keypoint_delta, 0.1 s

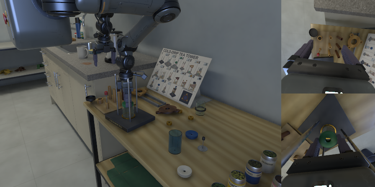R -75 450 988, 1 100 0, 19 0 -98, 57. L -214 304 1225, -10 98 18, 88 1 47, 94. Base. Camera 1312, -1 38 93, 100 2 0

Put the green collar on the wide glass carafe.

R500500500497500515503500485 B500500500
